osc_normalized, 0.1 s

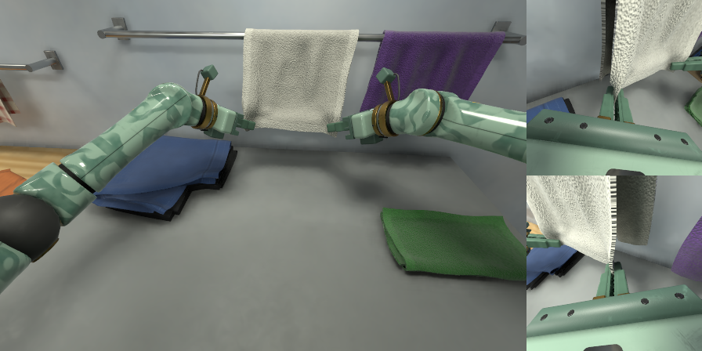R 772 -116 978, 64 60 -47, 66 -75 -6, 3. L 773 94 974, 64 -60 -48, -66 -75 6, 4. Base. Head 5 38. Camera 211 7 1256, 78 7 -62, 9 -100 0

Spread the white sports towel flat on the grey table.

[-0.014, 0.003, 0.007, 0.005, 0.013, -0.002, 1.00, -0.016, 0.004, 0.001, 0.000, 0.000, 0.000, 1.00, 0.000, 0.000, 0.000, 0.000, 0.000]
